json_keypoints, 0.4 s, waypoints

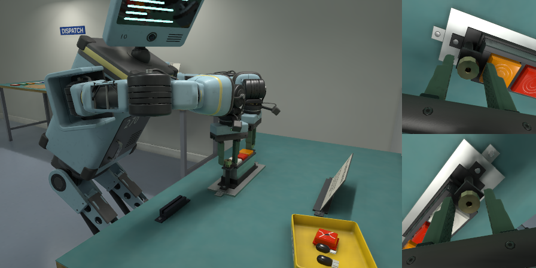R 497 -128 100, 0 -1 -100, -77 -64 1, 39. L 544 59 98, 0 0 -100, -14 -99 -1, 39. Base. Camera 668 -997 442, -28 92 -28, 96 29 0
{"right": {"points": [497.6, -126.6, 219.6, 519.8, -109.6, 99.2, 474.5, -147.0, 99.9]}, "left": {"points": [543.6, 58.0, 218.5, 539.7, 29.5, 98.3, 548.1, 87.7, 98.6]}, "base": [0.0, 0.0, 0.000]}

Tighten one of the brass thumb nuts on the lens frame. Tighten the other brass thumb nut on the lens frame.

{"right": {"points": [497.0, -126.1, 220.4, 497.1, -98.6, 100.0, 496.8, -157.4, 100.9]}, "left": {"points": [543.4, 57.8, 220.0, 563.8, 36.2, 100.1, 524.3, 79.8, 100.0]}, "base": [0.0, -0.1, 0.000]}
